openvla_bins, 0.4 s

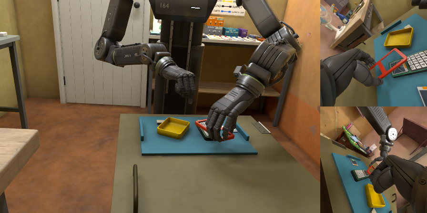R 86 -17 734, 20 98 -8, 65 -19 -74, 0, tips 18 37 68, 15 38 104, 5 36 63, -9 34 56, -19 33 50. L 146 64 614, -6 92 39, 88 -13 45, 40, tips 12 -9 105, 17 -61 105, 3 -61 105, -11 -59 102, -23 -56 92. Base. Camera 331, 6 -92 -38

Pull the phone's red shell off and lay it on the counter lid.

128 128 128 128 128 128 0 128 128 128 128 129 128 128 128 128 128 128 128 128 128 128 136 142 100 132 76 106 79 127 128 128 128 128 128 128 128 128 128 128 128 128 128 128 128 128 128
